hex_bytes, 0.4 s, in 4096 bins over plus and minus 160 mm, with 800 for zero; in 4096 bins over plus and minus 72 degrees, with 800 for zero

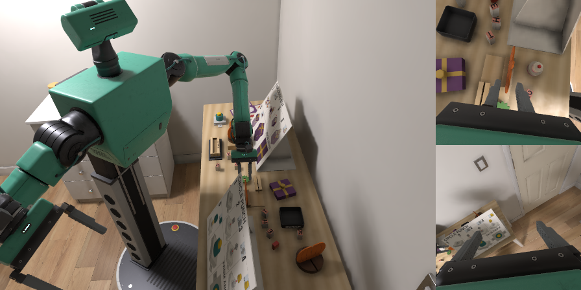R -287 484 290, 73 67 -14, -32 15 -94, 110. L 47 938 919, 0 87 -49, -100 -1 -2, 30. Base. Camera 1034, -5 63 78, 100 8 0

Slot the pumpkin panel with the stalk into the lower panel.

7FE8007FC8008008000007FB80492E800800800B96800800800
